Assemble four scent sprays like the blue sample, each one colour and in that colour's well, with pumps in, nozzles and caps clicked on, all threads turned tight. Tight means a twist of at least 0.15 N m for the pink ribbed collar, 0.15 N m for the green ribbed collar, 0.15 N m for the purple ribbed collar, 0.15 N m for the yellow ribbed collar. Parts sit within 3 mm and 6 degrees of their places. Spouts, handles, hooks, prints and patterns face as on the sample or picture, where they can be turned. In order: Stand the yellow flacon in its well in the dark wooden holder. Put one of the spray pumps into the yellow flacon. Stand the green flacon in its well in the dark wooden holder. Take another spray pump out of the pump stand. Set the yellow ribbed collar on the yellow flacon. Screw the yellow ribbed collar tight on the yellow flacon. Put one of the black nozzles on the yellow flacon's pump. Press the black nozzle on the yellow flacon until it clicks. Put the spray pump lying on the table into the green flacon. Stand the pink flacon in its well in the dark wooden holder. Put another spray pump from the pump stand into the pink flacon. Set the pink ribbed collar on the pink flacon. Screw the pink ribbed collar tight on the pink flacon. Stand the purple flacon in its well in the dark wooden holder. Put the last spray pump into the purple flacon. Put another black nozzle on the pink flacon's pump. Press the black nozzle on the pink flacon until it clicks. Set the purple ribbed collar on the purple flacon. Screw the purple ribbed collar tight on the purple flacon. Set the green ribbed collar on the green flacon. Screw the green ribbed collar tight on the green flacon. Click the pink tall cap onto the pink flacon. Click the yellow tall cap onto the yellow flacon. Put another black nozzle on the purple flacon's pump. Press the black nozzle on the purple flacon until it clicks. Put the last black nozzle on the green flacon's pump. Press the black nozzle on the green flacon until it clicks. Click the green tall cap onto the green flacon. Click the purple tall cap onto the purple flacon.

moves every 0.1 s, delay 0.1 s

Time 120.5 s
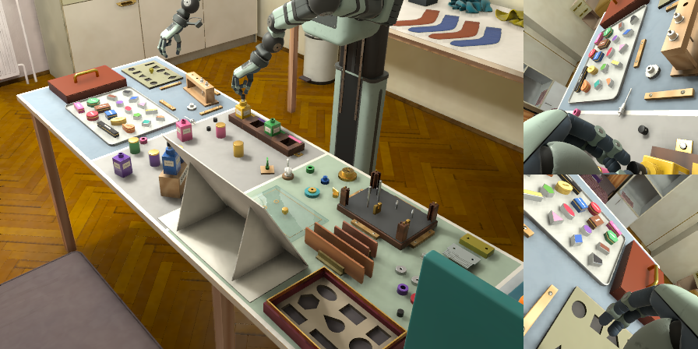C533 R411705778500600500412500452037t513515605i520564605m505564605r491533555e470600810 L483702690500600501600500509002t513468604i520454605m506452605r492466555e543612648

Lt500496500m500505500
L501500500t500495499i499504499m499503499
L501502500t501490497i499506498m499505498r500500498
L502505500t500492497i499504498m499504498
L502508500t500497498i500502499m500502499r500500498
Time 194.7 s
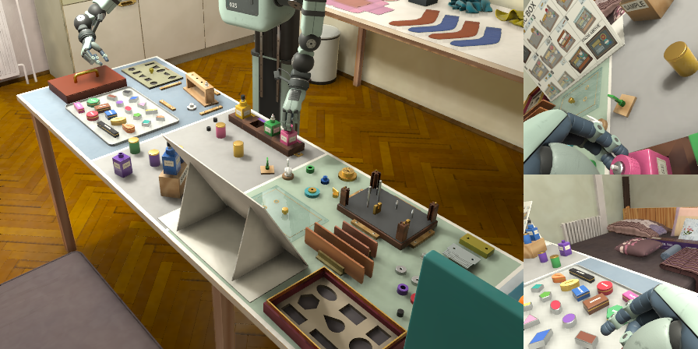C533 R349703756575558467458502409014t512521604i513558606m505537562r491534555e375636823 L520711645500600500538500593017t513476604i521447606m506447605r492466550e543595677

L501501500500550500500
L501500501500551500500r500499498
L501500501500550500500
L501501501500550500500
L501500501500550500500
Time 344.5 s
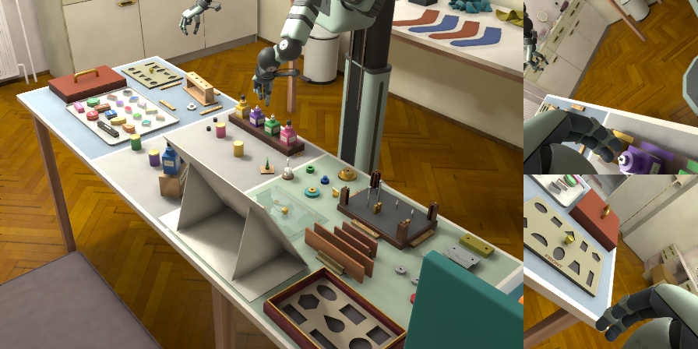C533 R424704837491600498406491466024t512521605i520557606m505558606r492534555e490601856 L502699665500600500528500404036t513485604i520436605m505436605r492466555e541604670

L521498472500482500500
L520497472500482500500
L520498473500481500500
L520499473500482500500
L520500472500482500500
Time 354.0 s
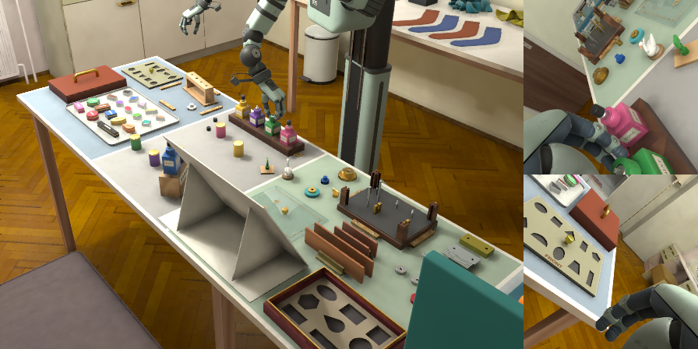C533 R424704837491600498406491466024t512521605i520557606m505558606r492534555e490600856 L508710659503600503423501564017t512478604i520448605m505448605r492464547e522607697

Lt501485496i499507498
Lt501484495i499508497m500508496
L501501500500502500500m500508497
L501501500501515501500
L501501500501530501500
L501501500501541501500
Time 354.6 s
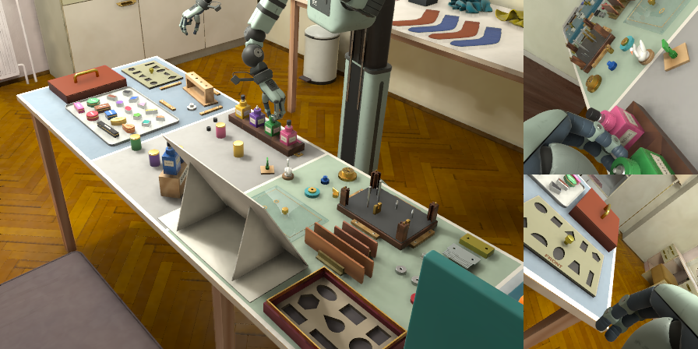C533 R423704837491600498406491466024t512521605i520557606m505558606r492534555e490601856 L508711659503600503434500575016t512477604i520449605m505448605r492464547e522606697

L500501500502548501500
L500501501502551501500
L501501501502551501500
L501501501502551501500
L502501501502551501500
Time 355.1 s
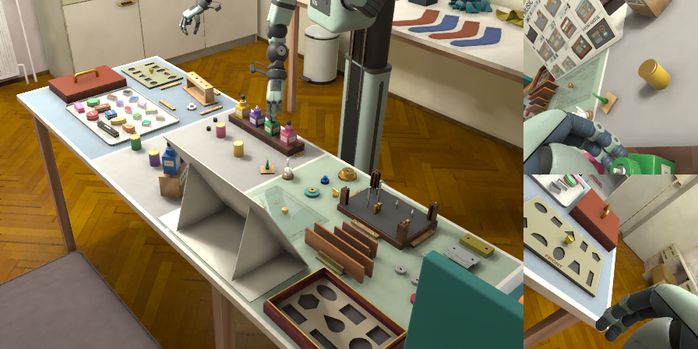C533 R424704837491600498406491466024t512521605i520557606m505558606r492534555e490601856 L508711660504600503519496598016t512477604i520449605m505448605r492464547e526597700

L502501501502547501500
L502501501501543501500e522496463
L503502501501541501500
L503502501502541501500
L503502500502542501500
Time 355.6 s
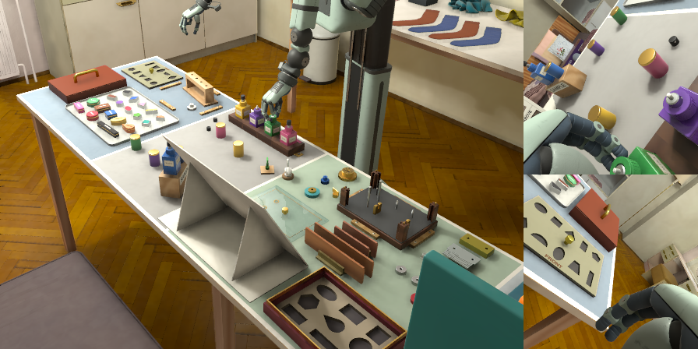C533 R424704837491600498406491466024t512521605i520557606m505558606r492534555e490601856 L507711660504600502586496552016t512477604i520448605m505448605r492464547e537593683

L503502500502546501500
L503502500502549501500
L503502500502551501500
L503502500502551500500
L503502500502552500500
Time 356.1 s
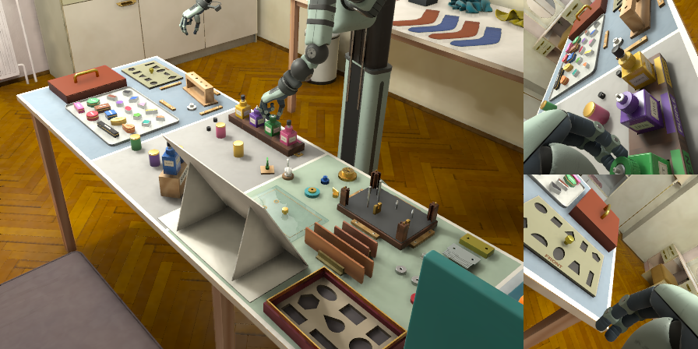C533 R424704837491600498406491466024t512521605i520557606m505558606r492534555e490601856 L507710660503600502594498465016t512477604i520448605m505448605r492464547e546600668

L503502500502552501500
L503502500502551501500
L503501500502551501500
L503501500501552501500
L503502499501551501500
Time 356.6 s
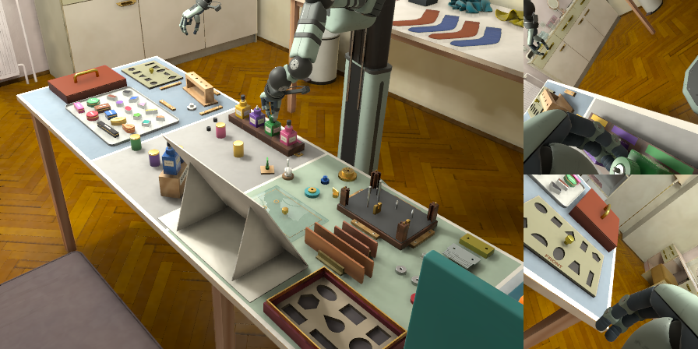C533 R424704837491600498406491466024t512521605i520557606m505558606r492534555e490601856 L508711660502600503525502403016t512477604i520448605m505448605r492464547e542614665

L503502499501545500500
L503501499501536500500t501488497i498506499m500506498e494522502
L503501499500521500500t500496499i499502499m500502499
L502500500500508500500t500501500i500500499m500500499
Li501500500m500499500
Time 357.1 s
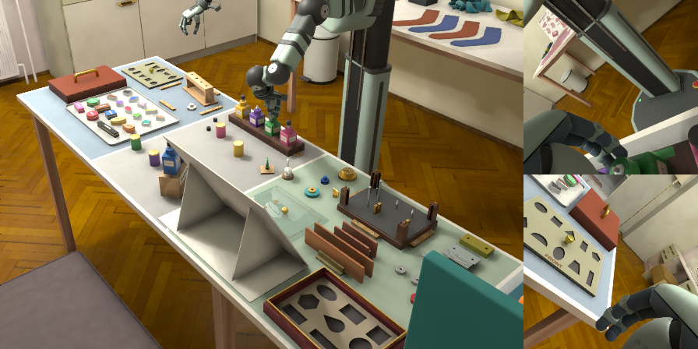C533 R424704837491600498406491466024t512521605i520557606m505558606r492534555e490601856 L508711660502600502463503407018t512478604i520448605m505447605r492464547e537626665

L502499499t500501500i500499500
L502497500i500499500m500499500
L502495500500498500500t500503500i500497500m500497500
L502496501500486499500t500507500i500493500m500491500r500501502
L502498500499471499500i500492500r500502505
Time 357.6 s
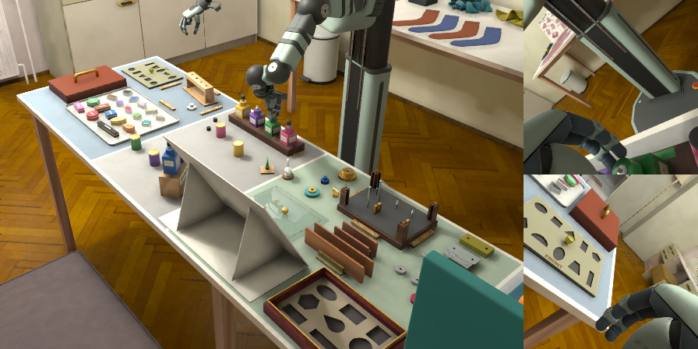C533 R424704836491600498406491466024t512521605i520557606m505558606r492534555e490601856 L508709660503600503466503406023t512481604i520445605m505444605r492464547e538625665

L502500500499460499500t501503500r500502506
L502500500499454499500r500501505
L502499500498452499500m501499500r500500504
L501499500498451499500
L501499500498451500500e514472501
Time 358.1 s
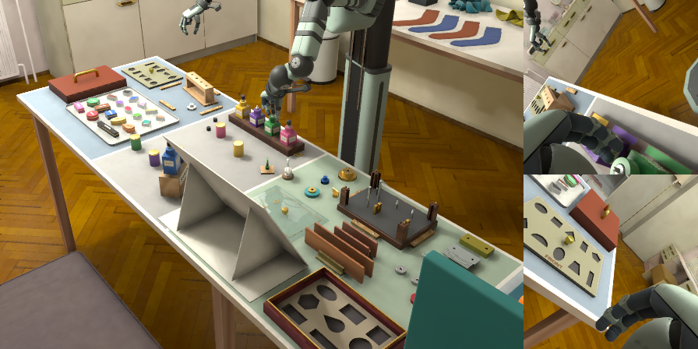C533 R424704836491600498406491466024t512521605i520557606m505558606r492534555e490601856 L508709660504600502545501411035t513485604i520438605m505437605r492466554e542613665

L501500500498452500500r500500501
L501500500498452499500
L501499500499452499500
L500499500498452499500
L500499500498452499500
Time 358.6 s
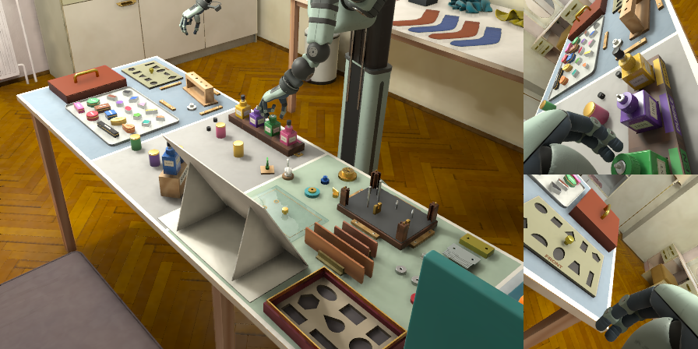C533 R424704836491600498406491466024t512521605i520557606m505558606r492534555e490601856 L509709660504600503599497483035t513485604i520438605m506437605r492466555e548599667

L500499500498454500500
L500499500498457500500
L501499500499458499500
L501499500499460499500
L500499500498460499500
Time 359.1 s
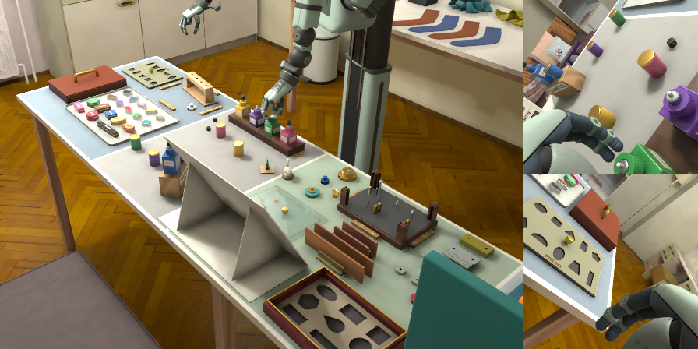C533 R424704837491600498406491466024t512521605i520557606m505558606r492534555e490601856 L509709660504600503578495562035t513485604i520438605m506437605r492466555e540592681

L500500499498458499500
L501500498498455500500
L501499498498452500500
L501499499499451499500
L502500499499451499500
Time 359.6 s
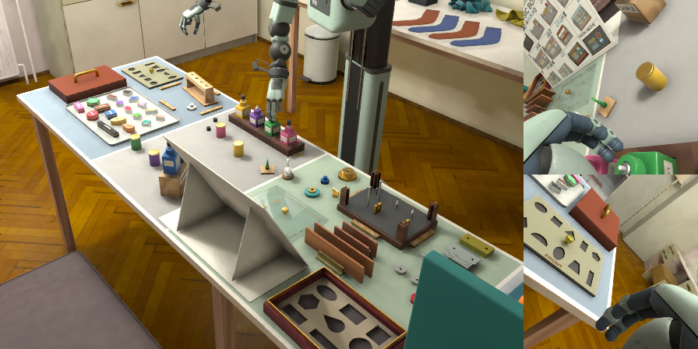C533 R424704837491600498406491466024t512521605i520557606m505558606r492534555e490601856 L508709660504600503506497600035t513485604i520438605m506437605r492466555e527595699

L502500499498452499500
L502500500498457499500
L502500500499465499500
L502500500500480500500
L502500500500493500500
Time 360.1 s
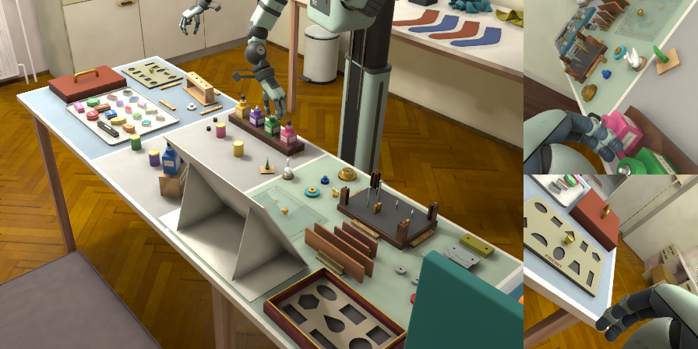C533 R423704837491600498406491466024t512521605i520557606m505558606r492534555e490600856 L508709660503600503434500576035t513485604i520438605m506437605r492466555e523603698

hold
hold
L500503500499501502500t500499500m500502500
L500505500498501504500t500495500i500504500m500505500
L501504500
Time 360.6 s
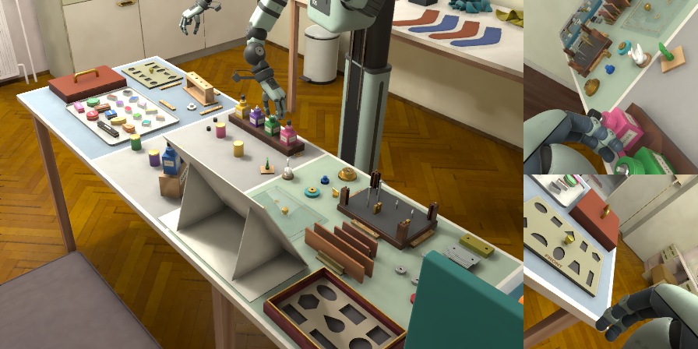C533 R424704837491600498406491466024t512521605i520557606m505558606r492534555e490600856 L508710660502600501433500574034t513484604i520438605m506438605r492466555e523604698

Lm500505500
Lt500497500i500503500m500505500
L501499500500502501500t500497500i500503500m500505500
L501499499500514500500t500497500i500503500m500505500
L501500499500528500500t500497500i500503500m500505500
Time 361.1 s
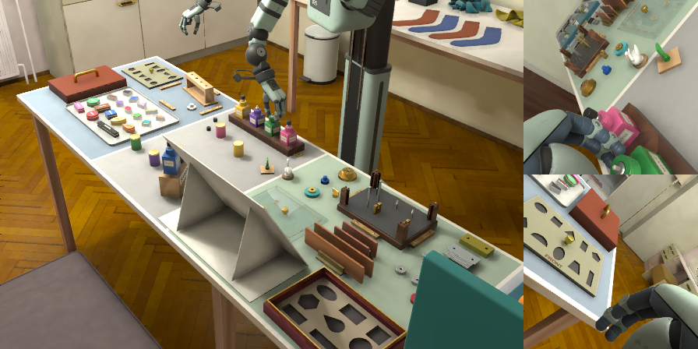C533 R423704837491600498406491466024t512521605i520557606m505558606r492534555e490600856 L508711660500600501436499577022t513479604i520443605m506445605r492466555e523604697

L502500500500540500500t500501501i500503501m499500500
L501499500499547500500t500501500i499503500
L501500500500548500500t500494499i499501500m500502499
L501500499500548500500t501486496i499503498m500507497r500500498
L501500499500546501500t501484495i499504498m500508497e510492485
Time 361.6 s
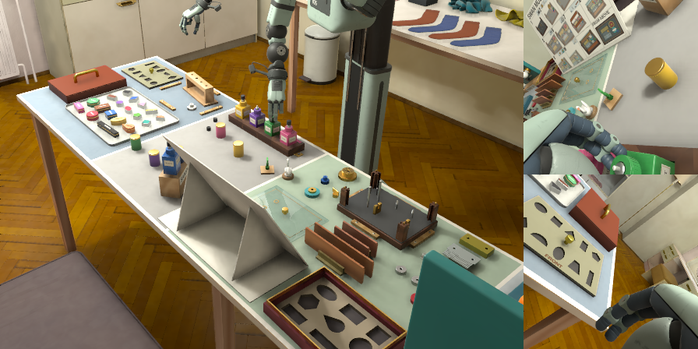C533 R424704837491600498406491466024t512521605i520557606m505558606r492534555e490600856 L508711660501600501512499599019t513478604i520445605m505447605r492466555e525598701

L501500499500544501500t500490497m500505498r500500497
L501499500500542500500t500490497i499507498m500506498
L502500500500539500500r500500498
L501500499500538500500t499490498r500500498
L501500500500540500500t500488497m500507498r500500498
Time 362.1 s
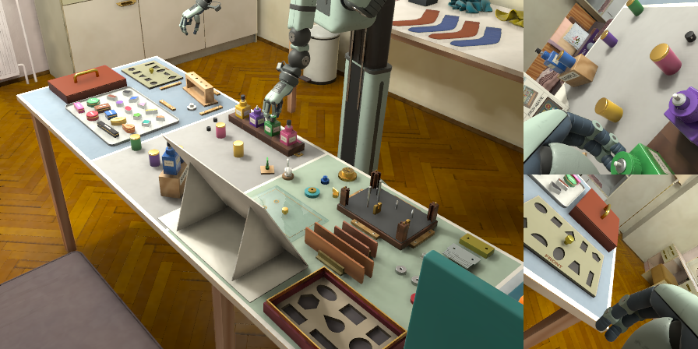C533 R424704837491600498406491466024t512521605i520557606m505558606r492534555e490601856 L508711660501600500579499562017t514476604i520445605m505448605r492466552e534594686

L501500501500542500500t500486496i499508498m500508497r500500498
L501500501500544500500t500484495r500500498
L501501501501547500500r500500498
L501500501501550500500r500499498
L501500501500550500500
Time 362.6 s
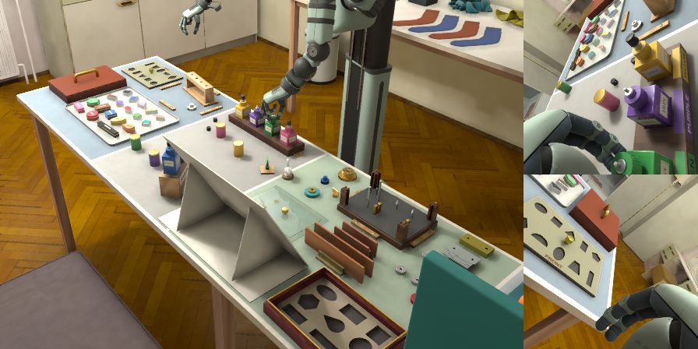C533 R424704837491600498406491466024t512521605i520557606m505558606r492534555e490601856 L508711660500600500599500483016t513476604i520445605m505449605r492466549e545599670

L501501500500549500500
L502500500500549500500
L502500501500549500500r500499499
L501500501500549500500
L502500501500549499500
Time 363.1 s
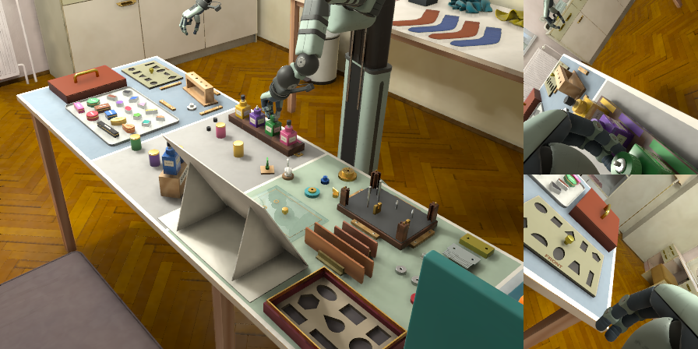C533 R424704837491600498406491466024t512521605i520557606m505558606r492534555e490601856 L508711660499600500544500410016t513476604i520445605m505449605r492464547e542610666

L502500501500548499500
L502500500500544500500
L502501500500538500500t500486496i499507498
L502500500500524499500t500494499i500503500m500503499e496510502
L502499500500509499500t501500500i500499500m500499500
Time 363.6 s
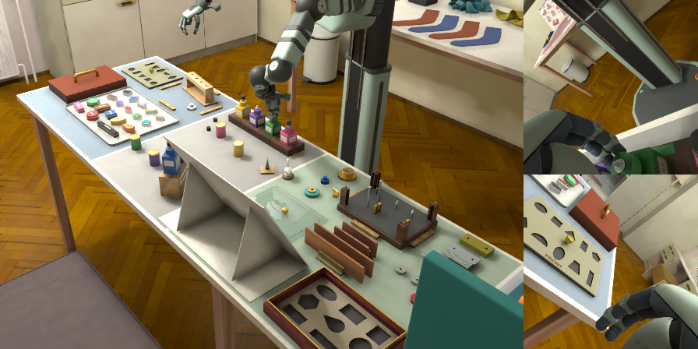C533 R423704837491600498406491466024t512521605i520557606m505558606r492534555e490601856 L508711660499600500465500406016t513476604i520445605m505448605r492464547e536624667

Lt500501500
L502498500m500499500
L502497501t500501500i500499500m500499500
L501495501t500501500i500498500m500498500
L501496501500490500500t500505500i500494500m500493500r500501501
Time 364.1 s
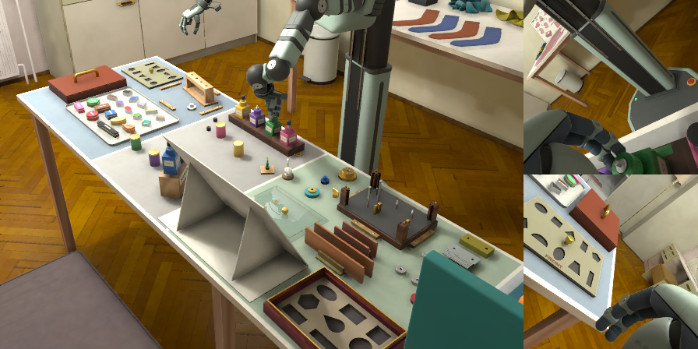C533 R424704836491600498406491466024t512521605i520557606m505558606r492534555e490601856 L508710660500600500462500408021t513478604i520443605m505447605r492464547e536623668

L502498500500475501500t500507500i500493500m500491500r500501504
L502499500500463501500i500495500r500501505
L502499500500455500500t500503500i500498500m500496500r500500505
L502500500500452500500r500501505
L501500500500452500500
